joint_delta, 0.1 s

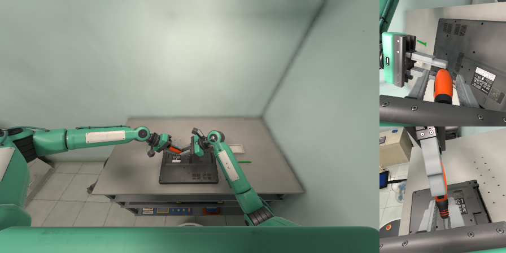R joints 17 5 -23 99 -121 85 -57, 525 40 153, 0 81 -58, 100 0 0, 21. L joints 75 46 -105 105 117 -29 31, 525 71 172, 0 -77 -64, 0 64 -77, 48. Torso joints 767. Base. Head 0 46. Camera 136 1 759, 69 0 -72, 0 -100 0

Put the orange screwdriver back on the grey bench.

R500500501501500500500479 L501503500502500499500500 B500500500
